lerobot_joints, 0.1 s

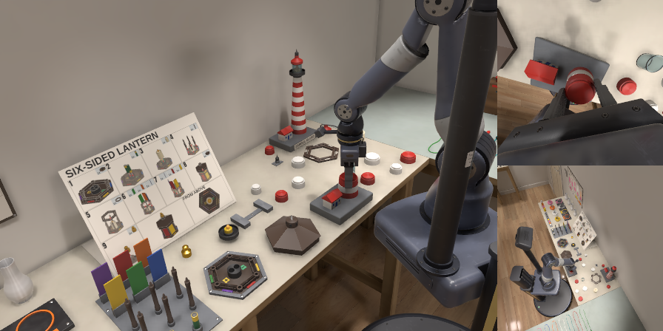R joints -35 20 120 0 40 -25, 295 167 81, -1 0 -100, 86 -50 -1, 53. Torso joints 526. Base. Camera -595 733 772, 82 -25 -52, -34 -94 -8
{"j1.pos": -35.2, "j2.pos": 20.4, "j3.pos": 120.0, "j4.pos": 0.5, "j5.pos": 40.2, "j6.pos": -24.9, "grip.pos": 49, "t1.pos": 525.7, "forward.pos": 0.0, "left.pos": 0.0, "turn_left.pos": 0.0}

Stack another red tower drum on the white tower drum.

{"j1.pos": -35.3, "j2.pos": 20.6, "j3.pos": 119.9, "j4.pos": 0.4, "j5.pos": 40.0, "j6.pos": -24.7, "grip.pos": 64, "t1.pos": 525.6, "forward.pos": 0.0, "left.pos": -0.1, "turn_left.pos": 0.0}
